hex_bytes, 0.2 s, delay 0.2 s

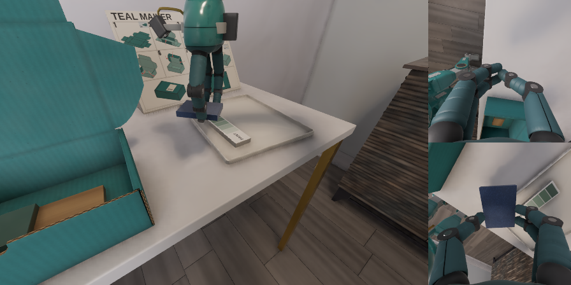R -14 123 290, 0 100 0, 22 0 98, 49, tips 0 -34 145, 12 33 146, -12 33 147. L -468 115 -86, 0 100 -1, -65 0 76, 0, tips 0 5 144, 12 -4 146, -12 -3 146. Base. Head -33 36. Camera 239, 0 58 81, 100 0 0

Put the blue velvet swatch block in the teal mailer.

8FE6977DB813801622BA2800800800800800800800800800800800800800800800FFD800800800800800800800800800800800800800800
